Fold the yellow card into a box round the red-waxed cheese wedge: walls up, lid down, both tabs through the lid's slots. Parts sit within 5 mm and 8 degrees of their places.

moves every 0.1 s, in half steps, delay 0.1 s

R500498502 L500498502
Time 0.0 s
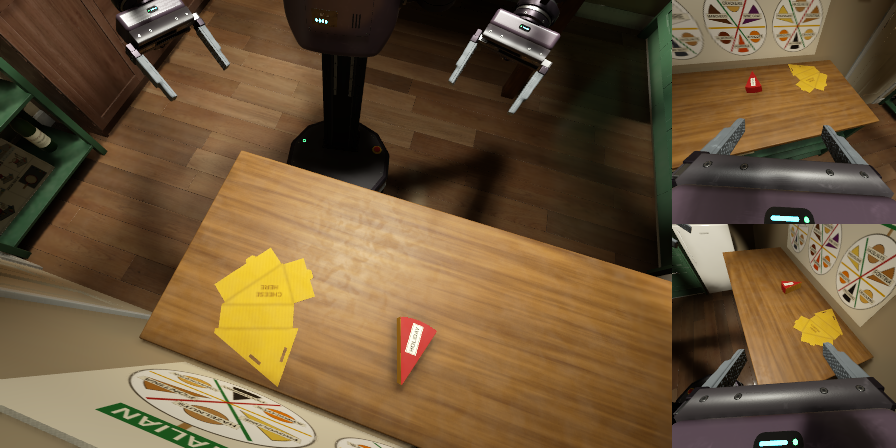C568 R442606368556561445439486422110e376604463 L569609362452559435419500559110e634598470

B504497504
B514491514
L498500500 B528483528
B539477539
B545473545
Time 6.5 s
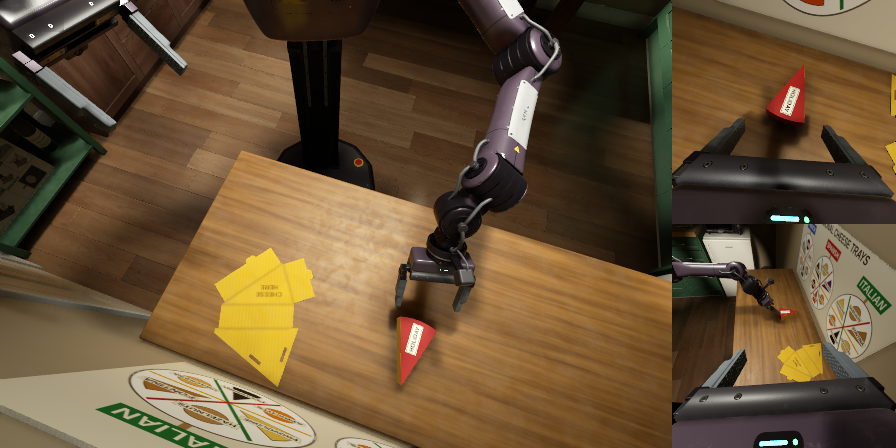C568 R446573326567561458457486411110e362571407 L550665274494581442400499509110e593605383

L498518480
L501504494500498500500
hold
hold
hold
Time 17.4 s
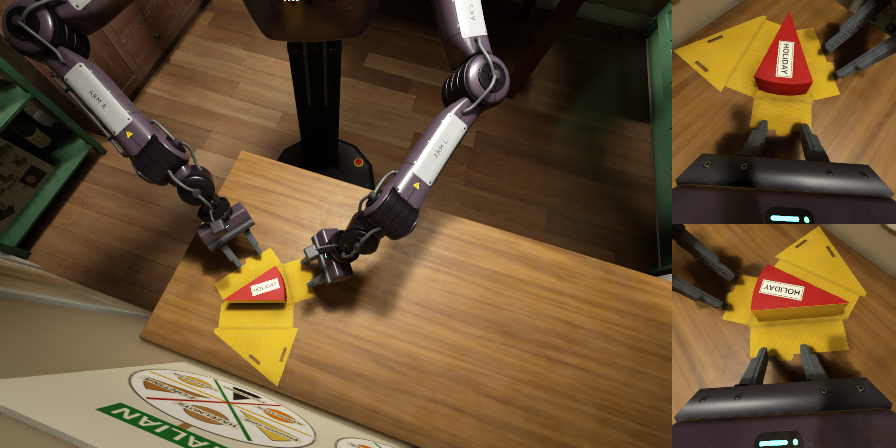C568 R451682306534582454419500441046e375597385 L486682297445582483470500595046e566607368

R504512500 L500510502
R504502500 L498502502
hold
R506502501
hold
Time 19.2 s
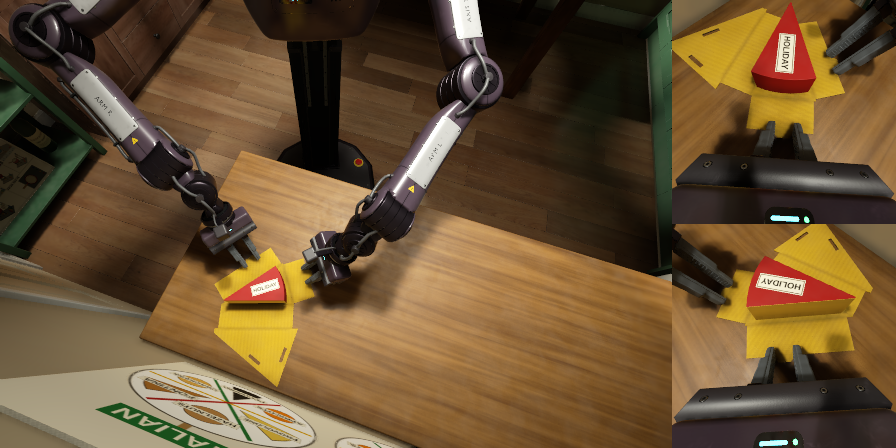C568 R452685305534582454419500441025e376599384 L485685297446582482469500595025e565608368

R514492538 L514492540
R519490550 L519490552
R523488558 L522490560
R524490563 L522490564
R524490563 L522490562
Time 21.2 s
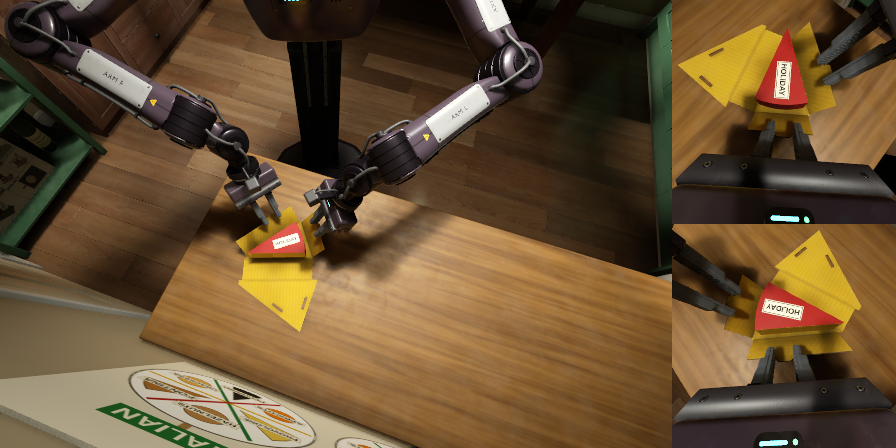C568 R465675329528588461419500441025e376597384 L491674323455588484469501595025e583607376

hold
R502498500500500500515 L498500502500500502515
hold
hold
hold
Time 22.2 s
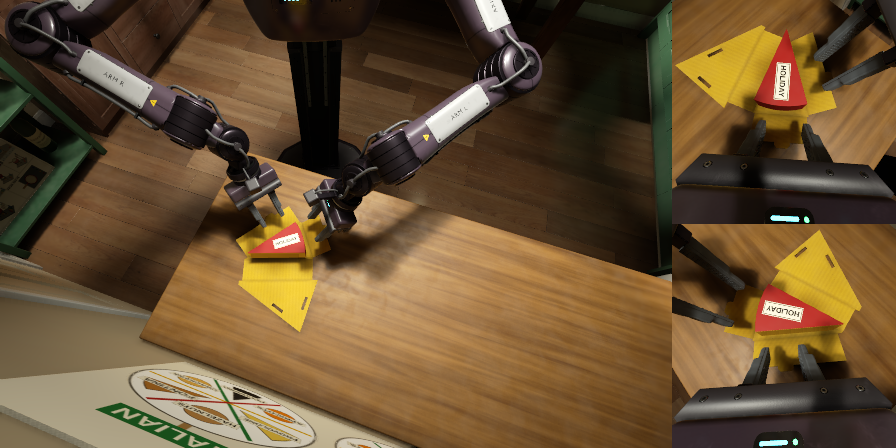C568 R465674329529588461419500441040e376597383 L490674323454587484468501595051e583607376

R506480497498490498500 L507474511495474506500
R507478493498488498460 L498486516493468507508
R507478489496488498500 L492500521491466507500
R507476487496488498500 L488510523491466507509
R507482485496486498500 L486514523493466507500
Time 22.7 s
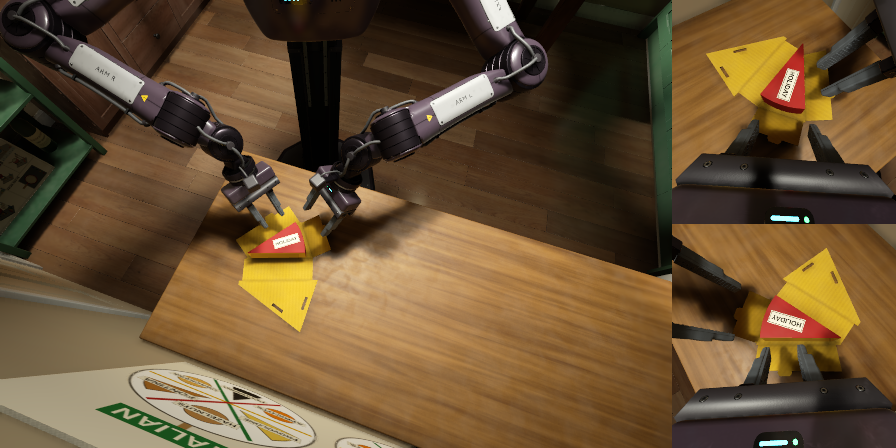C568 R466669326535586462425500433030e375595384 L490670327456583466443503582077e589609382

R510490481496484498500e505492490 L486514523493466507508
R510498479496486496500 L486514525491468507500e496534526
R510502479496486496500 L486514525491468509509
R512506479498486498500 L488514525491466509500
R512506479498486498500 L488512523491466507509
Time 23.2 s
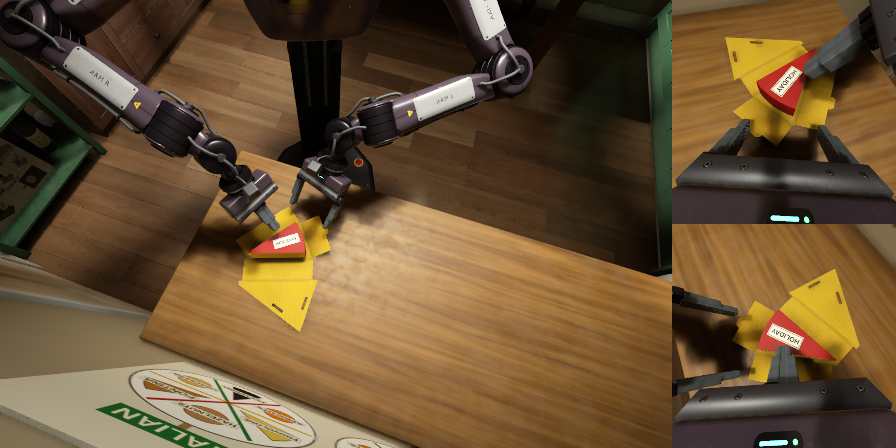C568 R469668320542584465435501424000e376594383 L486674332464577448420503560096e589618389

R510506481496488498500 L488512525493466507500
R507506485496490498500 L488512525493468507505
R505506488498492498500 L490510521493474505500
R505502492500494498500 L494506516493478505500
R504500496 L497504508
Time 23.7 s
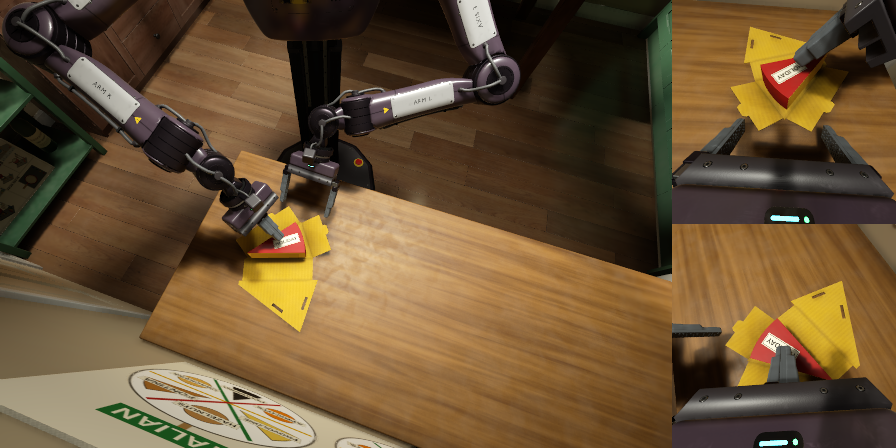C568 R471670315547582468443500418000e378595380 L483678338476572434406501535110e584621388

L500500504498496502500
hold
hold
hold
R504512502498498500500 L500514500506498499500
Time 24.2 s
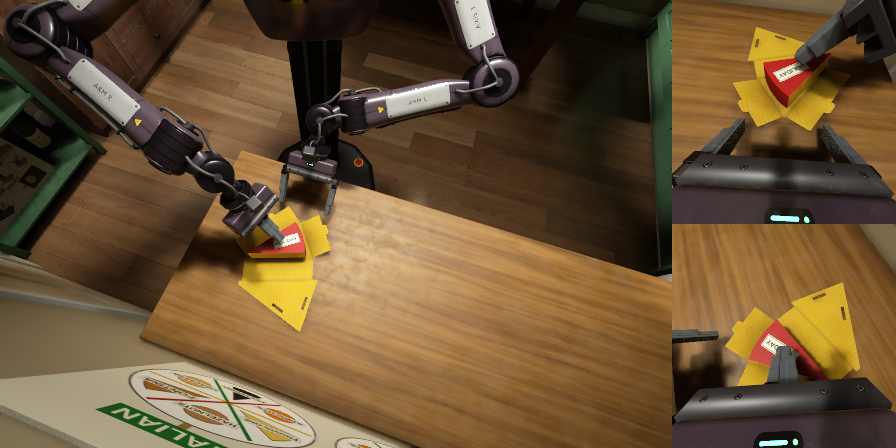C568 R471670315548582468444501417000e378596380 L483678339478571433405500531110e583619385

R506524501 L500530500513498495500
R504522502500498502500 L498532498516498496500
R502512502 L499522494514500497496
R502508502 L499512490508500497500
L496502484502500500477
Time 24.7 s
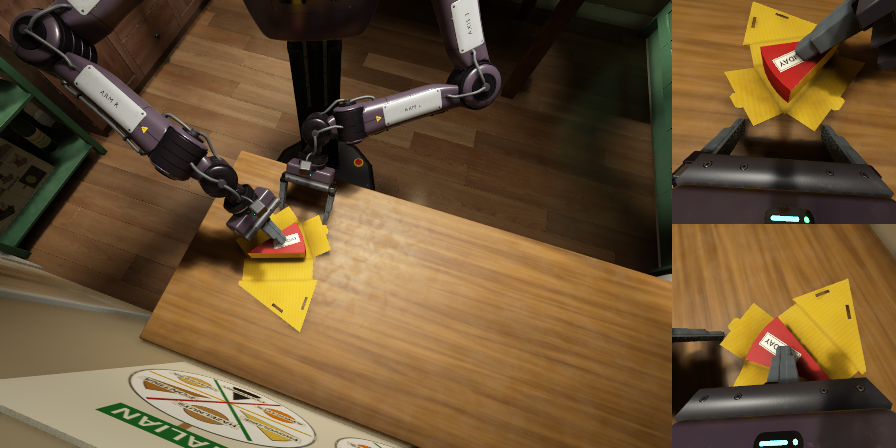C568 R472674315548582468445500416000e379597379 L482685337481578441405500530110e579629392

R500506502 L494490481490500503500
L496482484477500508477
L495484485473498511500
L493490485472494515493
L491490485472494517500
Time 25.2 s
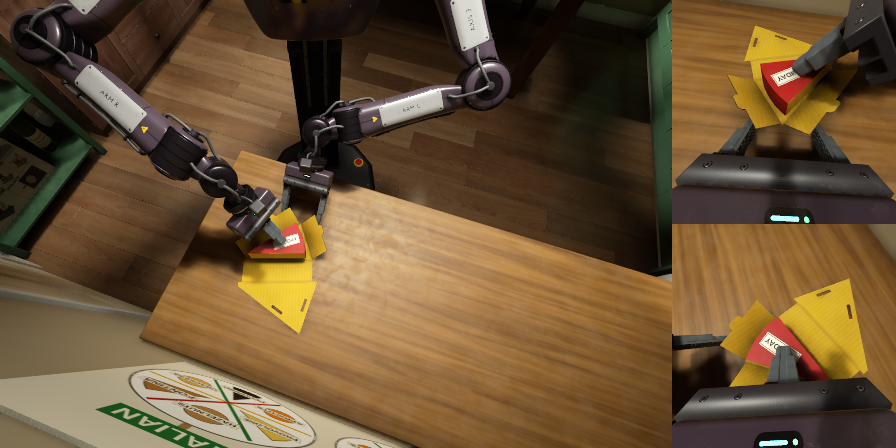C568 R472674315548582468445499416000e379597379 L480682333478567429404498529075e579621383

L493490485472494517494
L496490482482490522500
L496490480491486527500
L496492480496486526500
R502504504 L496496484498488520500
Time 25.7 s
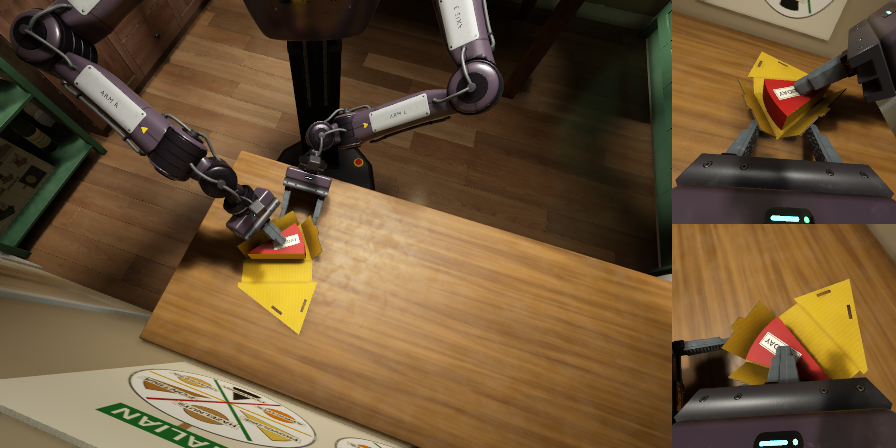C568 R472674314548582468445499416000e379597379 L479680329473550417404484521068e570612372

R499488488502500500500 L497498490499492512500
R495470465
R490468435498500498500 L500498500
R482484414498502498500
R479494404498502498500
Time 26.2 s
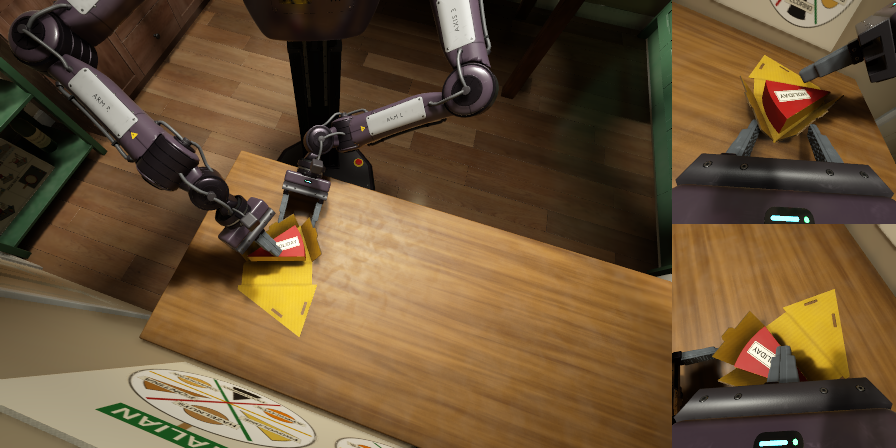C568 R470670304549581468445500417000e381596377 L478680326474547416404477517069e569613373

R481502404498502498500
R483516406496502496500
R486532414
R490540433496502498500
R496536455
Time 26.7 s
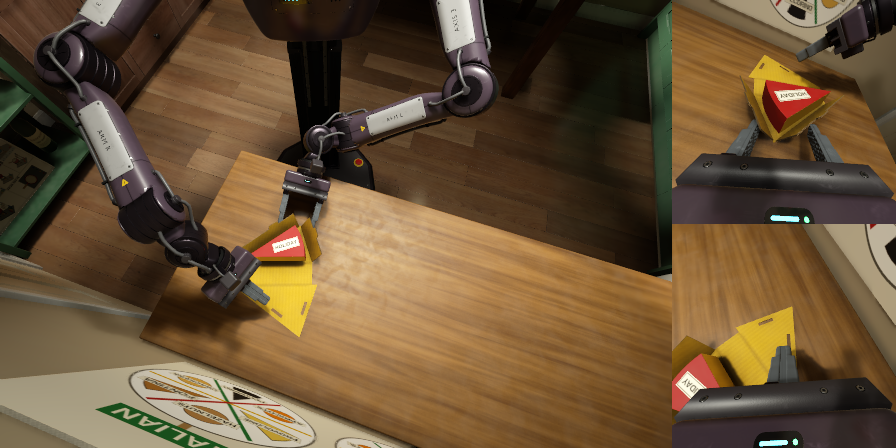C568 R465675278551579466444501417000e394598367 L478680326474547416404477517069e569613373

R498524480
hold
R502498502
R502498502
hold
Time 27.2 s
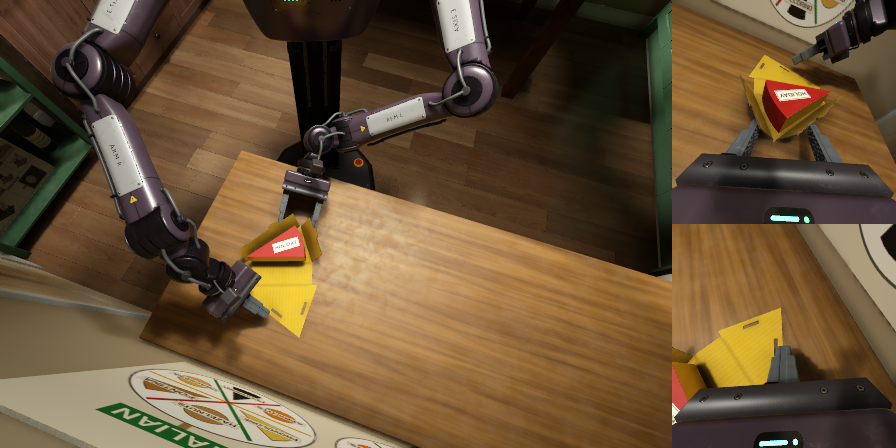C568 R464679273551579465443500418000e400600364 L478680326474547416404477517069e569613373

hold
R499516494500502500500
R497530486500504500500
R499526492
R500514502
R501506510500500502500
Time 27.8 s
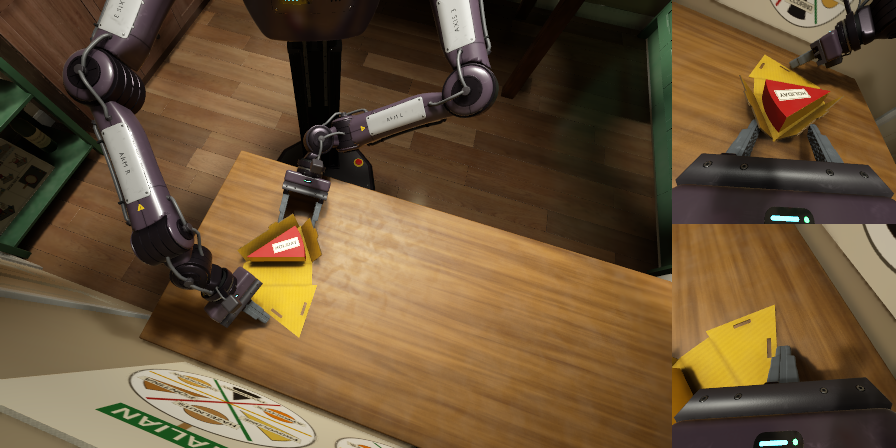C568 R464684271550579464442500419000e404601362 L478680326474547416404477517069e569613373

R503500514
R504494518
R508488523502500498500
R510478523511500493500
R510468523519498486500
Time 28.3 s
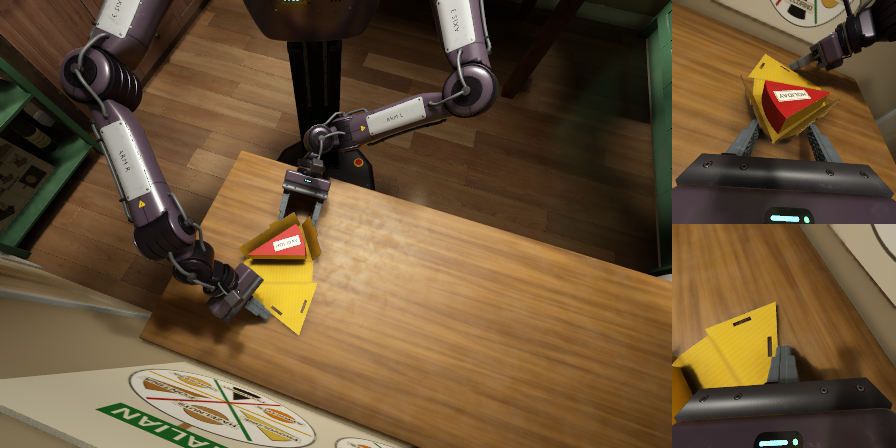C568 R464684274550579464442500419000e401602364 L478680327473547416404477517069e569613373

R510460525526494482500
R509456531528492483500
R510452539528490483500
R508450547528488483500
R507452551526486484500
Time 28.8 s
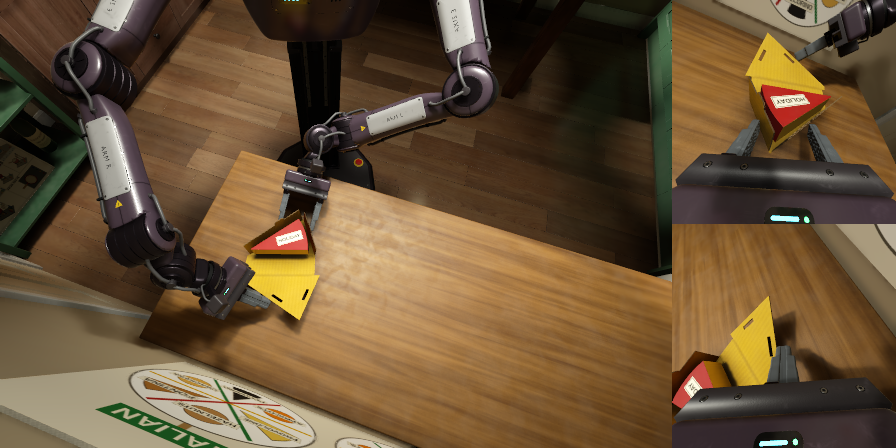C568 R465674280562576483447525419000e402597361 L478680327473547416404477517068e569613373

R507460555523482488500
R506468561513476495500
R508472563502474500500
R506478565491474505500
R504480565481476506500
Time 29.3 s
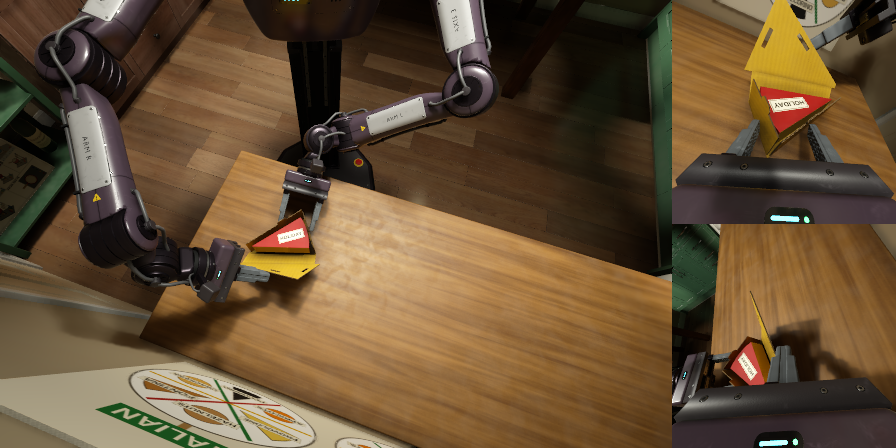C568 R466664293569572505464541416000e400591361 L478680327474547416404477517068e569613373

R501484568475480508500
R501490570471484509500
R501500568469486507500
R502508564469490507500
R503514553473494505500
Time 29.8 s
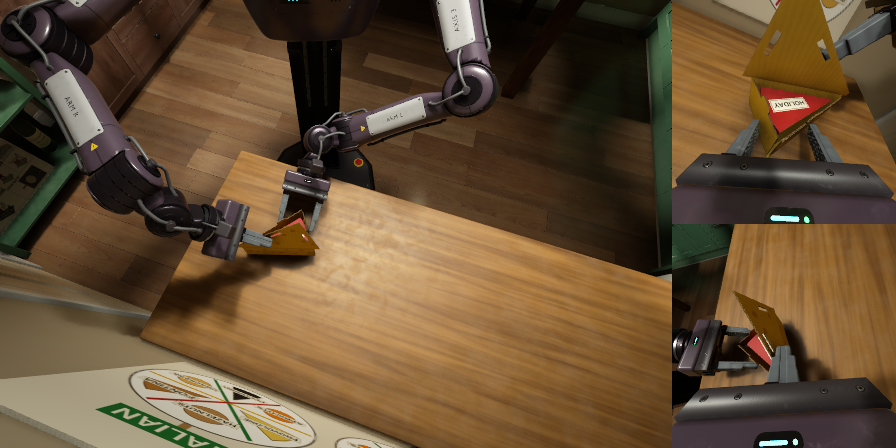C568 R467661310563578499478516404000e383591373 L478680327473547416404477517068e569613373

R504518539480498504500
R505520527488498503500
R504520520
R503516514
R501512508502500498500
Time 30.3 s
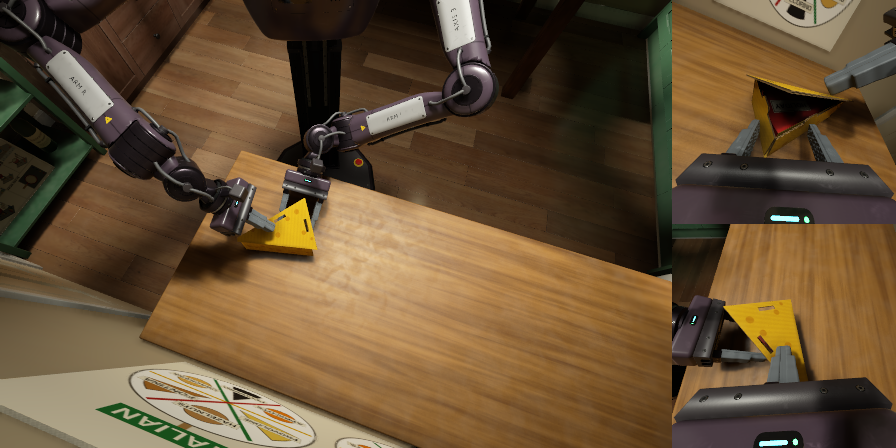C568 R467665320560579487480499402000e376592382 L478680327473547416404477518069e569613373

R501508506
hold
hold
hold
hold
R502500502
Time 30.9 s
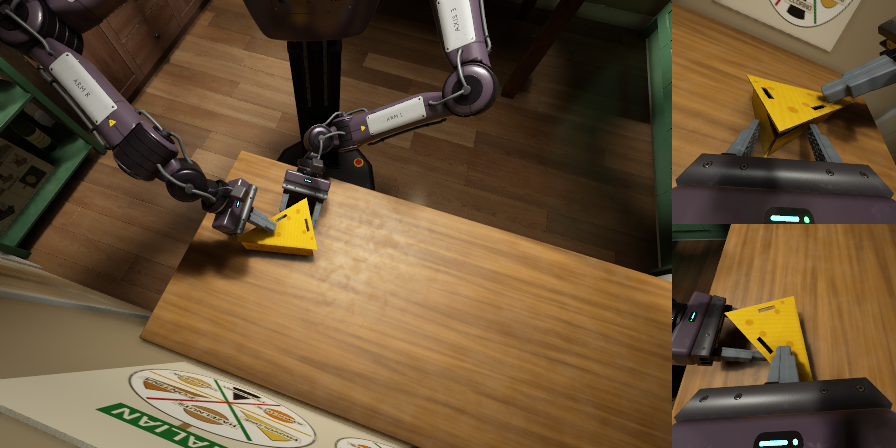C568 R467667321560579488480500402000e375593382 L478680327473547416404477518069e569613373

R502502500
R502506500
R502508500
R502508502
R502508502
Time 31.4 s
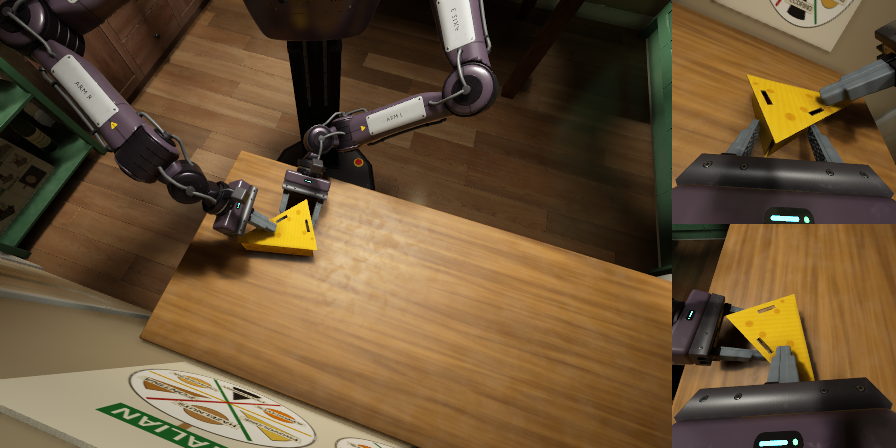C568 R467669321560579488480501402000e376593382 L478680326473547416404477517069e569613373

R502508502
R502506502
hold
R502502502
hold
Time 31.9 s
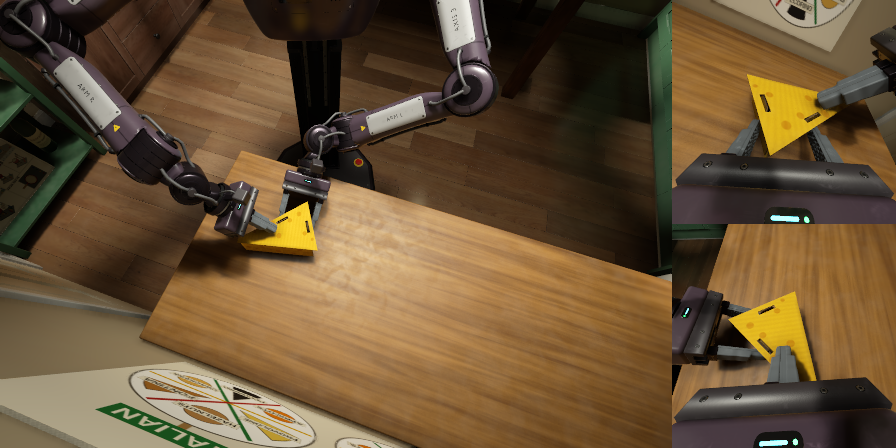C568 R467670321560579488480500402000e376594382 L478680326473547416404477517069e569613373

hold
hold
R502506502
R502512502
R502514502
R502516502
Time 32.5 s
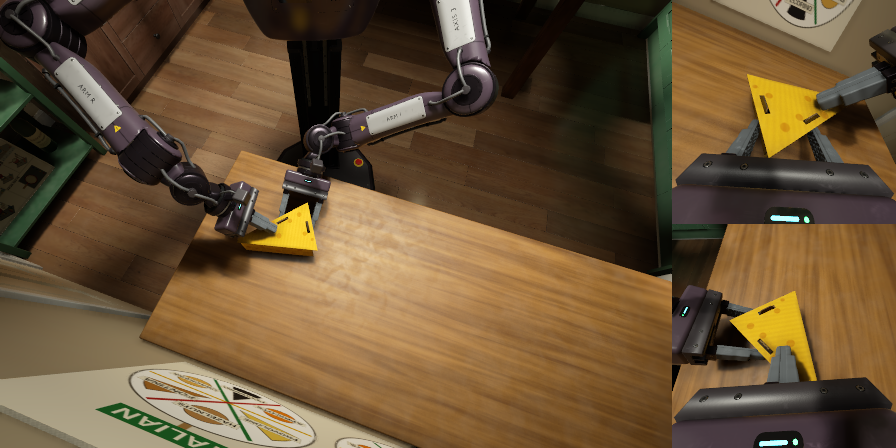C568 R467671321561579488480500402000e376594382 L478680327474547416404477517068e569613373

R502516502
hold
R502512502
R502506502
R502500502
